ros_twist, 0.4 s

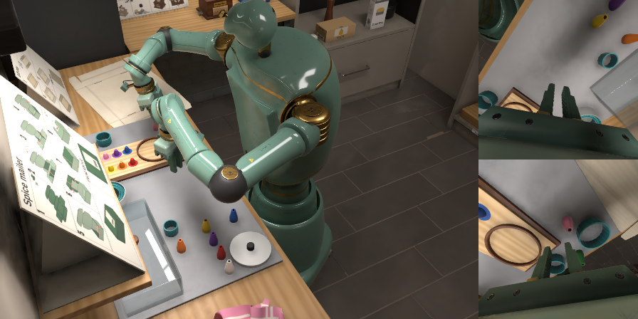R 391 -267 85, -18 11 -98, -54 -84 0, 26. L 441 59 140, -1 0 -100, 87 50 -1, 15. Base. Camera 729 1056 1084, -33 -66 -67, -89 45 0

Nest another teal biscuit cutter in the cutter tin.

right_twist: {linear: {x: -0.082, y: -0.084, z: -0.010}, angular: {x: 0.00, y: 0.00, z: 0.73}}
right_gripper: {position: 0.026}
left_twist: {linear: {x: 0.000, y: 0.000, z: 0.000}, angular: {x: 0.00, y: 0.00, z: 0.00}}
left_gripper: {position: 0.015}
cmd_vel: {linear: {x: 0.000, y: 0.000}, angular: {z: 0.000}}
